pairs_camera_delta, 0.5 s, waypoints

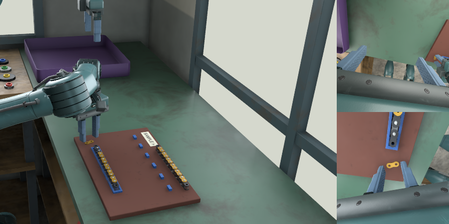R -237 69 1389, -7 90 43, -71 26 -66, 35. L -254 -266 1556, -7 90 44, 39 43 -82, 110. Base. Camera 727, 7 -90 -44

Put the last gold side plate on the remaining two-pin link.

R: position x=+1 y=-14 z=-6 rotation rx=-1.7 ry=+23.1 rz=+11.3 grip=-12 | L: position x=-1 y=+0 z=-1 rotation rx=+0.1 ry=+0.0 rz=+0.0 | base forward=+0 left=+0 turn_left=+0.0
